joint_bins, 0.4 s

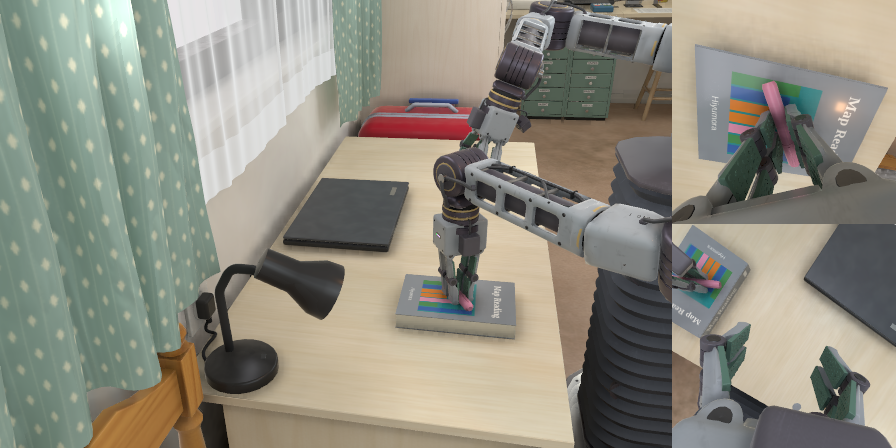R joints 99 22 -93 106 -101 80 -112, 533 61 187, 33 10 -94, 30 -95 0, 88. L joints 62 59 -67 106 75 -92 -18, 543 292 49, -1 1 -100, -88 -48 0, 15. Torso joints 231. Camera 507 1311 682, 22 -87 -44, -97 -23 -4

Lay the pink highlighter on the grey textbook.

128 128 128 128 128 128 128 201 128 128 128 128 128 128 128 87 128
